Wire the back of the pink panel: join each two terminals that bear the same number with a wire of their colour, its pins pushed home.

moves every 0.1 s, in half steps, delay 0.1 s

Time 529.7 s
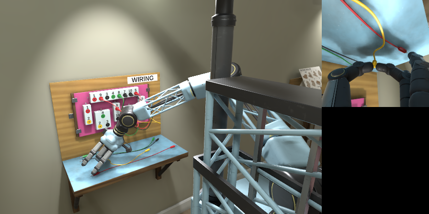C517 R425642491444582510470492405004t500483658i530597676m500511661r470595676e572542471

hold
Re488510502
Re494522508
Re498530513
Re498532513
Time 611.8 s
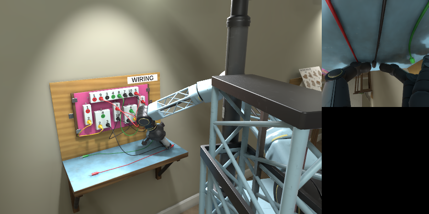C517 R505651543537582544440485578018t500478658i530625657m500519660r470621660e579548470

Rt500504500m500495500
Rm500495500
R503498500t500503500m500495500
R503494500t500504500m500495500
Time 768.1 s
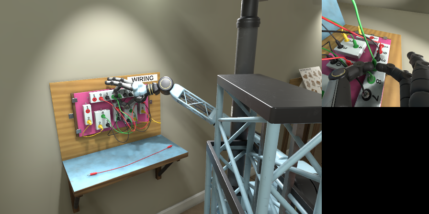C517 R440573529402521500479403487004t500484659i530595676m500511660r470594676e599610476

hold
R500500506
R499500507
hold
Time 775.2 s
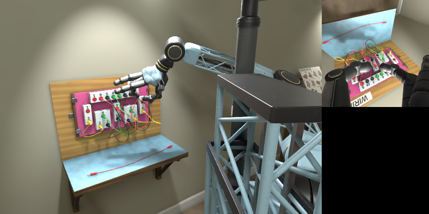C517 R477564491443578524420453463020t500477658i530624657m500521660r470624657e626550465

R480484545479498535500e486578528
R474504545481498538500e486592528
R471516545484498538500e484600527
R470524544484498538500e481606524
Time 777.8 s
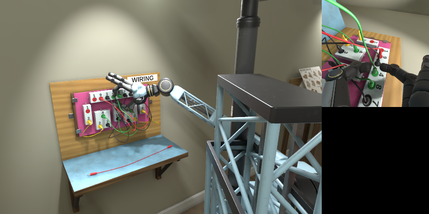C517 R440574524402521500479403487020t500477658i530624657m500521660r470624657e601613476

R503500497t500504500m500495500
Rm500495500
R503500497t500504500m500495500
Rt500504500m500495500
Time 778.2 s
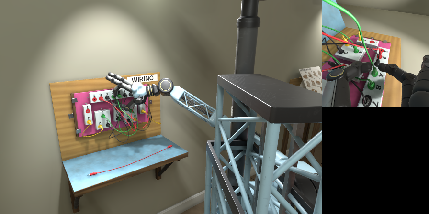C517 R440574524402521500479403487013t500480658i530624657m500517660r470624657e601613476

Rt500504500m500495500
Rt500504500m500495500
R501500501t500504500m500495500
R499500504t500504500m500495500
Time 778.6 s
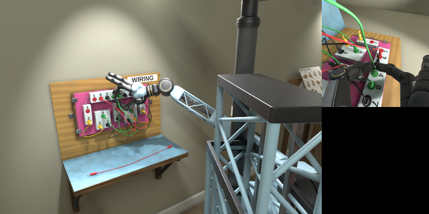C517 R440574524402521500479403487004t500484659i530624657m500511660r470624657e601613476

R494502506t500505499m500499499
R491502508t500501499m500498499
R490502513t500506496i500497503m500489494r500498502
R490502513t500511493i500493506m500479488r500496504
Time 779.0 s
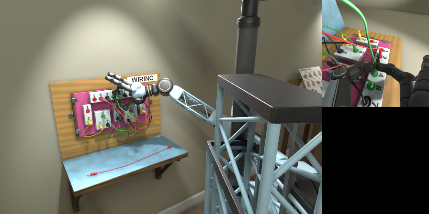C517 R439574525402521500479403487002t500486658i530624657m500511661r470624657e600612476

R493502513t500515490i500493506m500474482r500493506
R494504511i500492506r500492506
R497502508i500492506m500475484r500492506
Rt500514492i500492506r500492506
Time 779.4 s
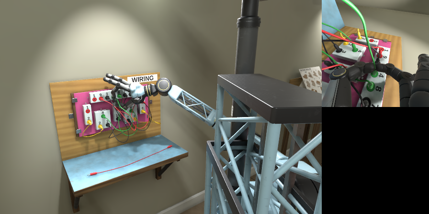C517 R437574526402521500479403487000t500487656i530616664m500509659r470617663e598612476

Ri500492505r500492505
Ri500492505r500492505
R499502510i500494504r500492505e473500501
R498498516i500493504r500492505
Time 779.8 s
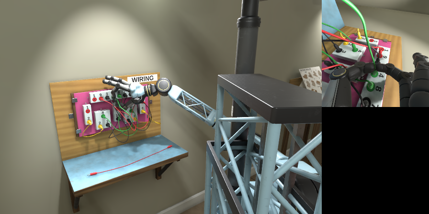C517 R437574526402521500479403487000t500487656i530606671m500509659r470607669e598612476

R497494520i500495503r500492504
R494492517i500498501r500491504
R490494515i500498501m500476485r500493503
R487498513
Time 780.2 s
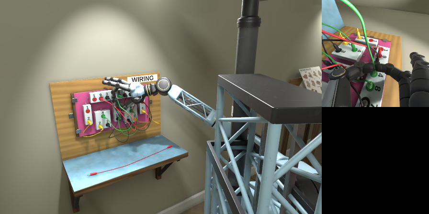C517 R437574526402521500479403487000t500486656i530601674m500508659r470597675e597612476

R487502513
R489508514
R491514514
R496516518
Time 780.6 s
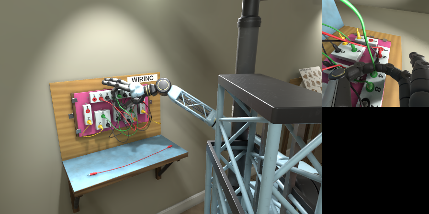C517 R437574526402520501480403488000t500486655i530600674m500508658r470595676e597612476

R500514520
R508504523
R517492514t500512493i500499500m500479485
R517490509m500478485e487496501
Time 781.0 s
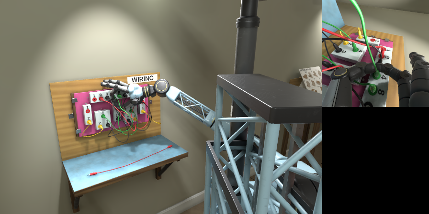C517 R435576527402521500479403487000t500490656i530600675m500505659r470595676e596612476

R514490503t500513493i500498500e489500500
Rt500514492i500497501m500477483
Ri500496501m500476482
R513494504t500515491
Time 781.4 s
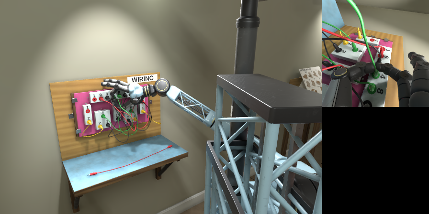C517 R435575527402521500479403487000t500489657i530597675m500505661r470595676e596613476

R511494503
hold
Rm500475481
hold
Rt500513492i500503499m500478483r500503499
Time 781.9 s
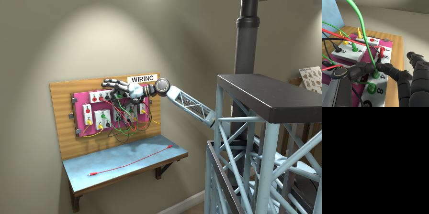C517 R436575527402521500479403487000t500489657i530594676m500505661r470595676e596613476

Rt500505496i500512494m500491491r500514493
Rt500494500i500522488m500507497r500518490
Rt500491501i500521487m500512499r500522486
Ri500516489m500512499r500519487
Rt500493501i500511491m500509500r500512491
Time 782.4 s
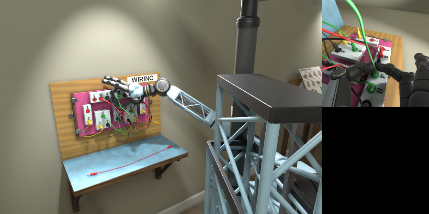C517 R436575527402521500479403487003t500485658i530613666m500512660r470612666e596613476

Rt500496500m500504500
Rt500499500m500501500r500501499
R503500497m500499500
R506500494
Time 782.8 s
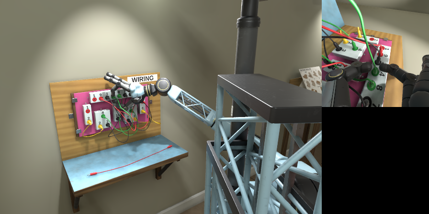C517 R437575527402521500479403487017t500479658i530624657m500520660r470624658e596612476

R510500490m500499500r500502498
R514500489m500499500r500502498
R516500487
R513500490
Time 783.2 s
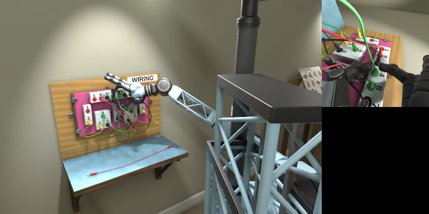C517 R438574526402521500479403487016t500479658i530624657m500519660r470623659e598613476

R509500494r500503497
R504500496
hold
hold
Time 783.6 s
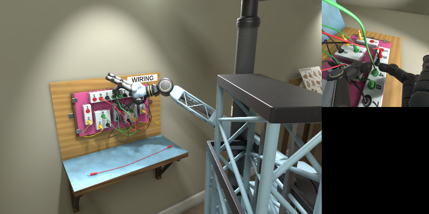C517 R440574524402521500479403487015t500479658i530624657m500518660r470623659e600613476

hold
R503500497t500504500m500497500r500502498
R504500496t500505500m500495500
Rt500505500m500495500
R503500500t500504500m500495500
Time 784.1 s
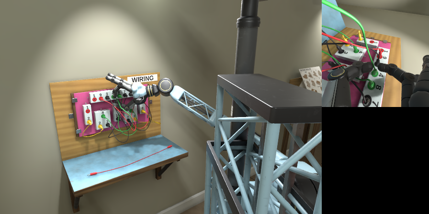C517 R440574524402521500479403487009t500483658i530624657m500515660r470622660e601613476

R500500503t500504500m500495500
R499500504t500504500m500495500
R496500504t500504500m500495500
R493502507t500505499m500495500
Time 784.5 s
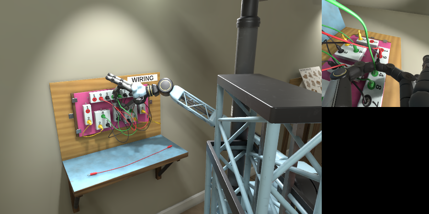C517 R439574524402521500479403487000t500487658i530624657m500510660r470621660e600613476

R491502508t500500499m500499500
R490504513t500505496i500497503m500491495r500501499
R491504514t500511493i500494505m500482489r500498502
R491504514t500515491i500493506m500476484r500494505
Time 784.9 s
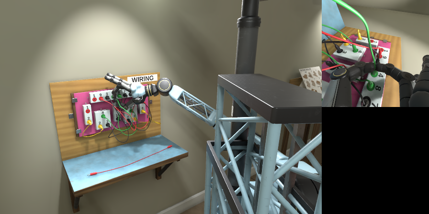C517 R438574525402521500479403487000t500488657i530623658m500508658r470621661e599612476

Ri500492506m500477486r500492506
Ri500492506m500478487r500492506
Ri500492506r500493505
Ri500492505r500493504
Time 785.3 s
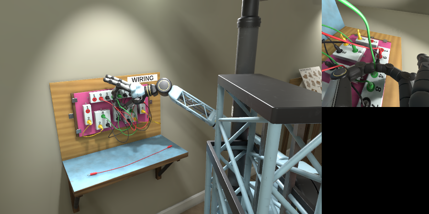C517 R438574525402521500479403487000t500489655i530614666m500507657r470612667e599612476

R496502516i500492505r500494504
R498498518i500492505r500495503e469494503
R498494521i500492505r500494503e470494501
R494492520i500492504r500496502e470490501
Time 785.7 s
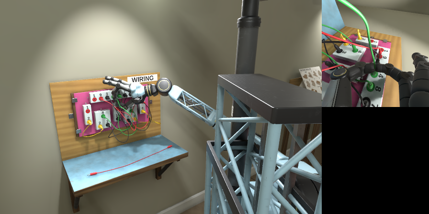C517 R438574525402521500479403487000t500489655i530604672m500507657r470605672e598612476

R491492517r500496502e469486503
R489498514i500496502r500496502e466490503
R486504514i500497501
R489508514
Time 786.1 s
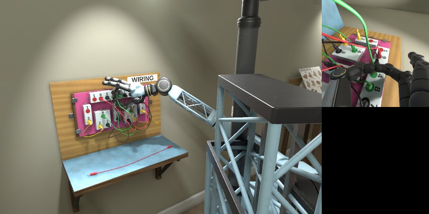C517 R437574525402521501479403488000t500488655i530597675m500506657r470600674e598612476

R491514517r500497501
R497516520
R501514521
R504508524r500498501
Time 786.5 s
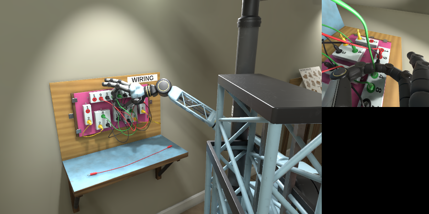C517 R437575525402520501480403487000t500489654i530595676m500507657r470596676e598613476

R505504523t500513494
R503502517
R501500513
R500500511
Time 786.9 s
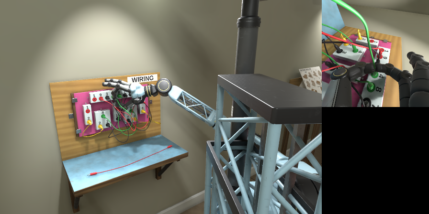C517 R438574525402521501479403487000t500489655i530595676m500507657r470594677e598612476

hold
hold
R500500511t500511494i500503499m500481489r500503498
R501500510t500502499i500514493m500494496r500515492
R506500506t500492502i500521488m500508501r500524486
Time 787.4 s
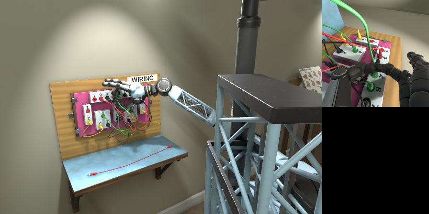C517 R438574525402521500479403487000t500489655i530595676m500507657r470595676e599612476

R513500501t500488503i500516490m500514503r500521486e492502500
R525500495t500487504i500516489m500515503r500515489e504506499
R538500485t500491502i500512490r500506495e517510497
R554500475t500497500i500509493m500503500e535510496
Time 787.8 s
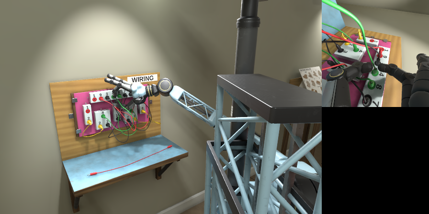C517 R440574525402521501479403487016t500479658i530616664m500519660r470617663e600613476

R565498472r500505496e547512493
R571488464e552502493
R571474458501498499500m500499500e552490493
R563466455503496494500e544474496
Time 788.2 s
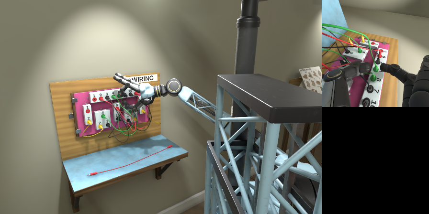C517 R452573519402521501480403487022t500476658i530625657m500522660r470623659e612616474

R553460454504494490500e531456500
R540464455509492483500e514436506
R531470455513488479500e504428507
R522478456516486473500e491420508
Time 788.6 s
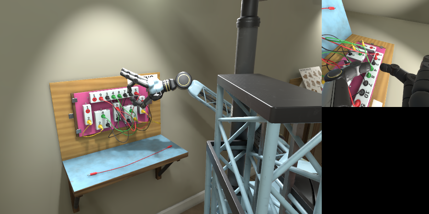C517 R462566510404527499474405483021t500476658i530625657m500521660r470623659e622609473

R519482456517484472500e483414508
R514484455519484470500e476410507
R516484456517486469500e476408504
R514486455519486468500e473408501
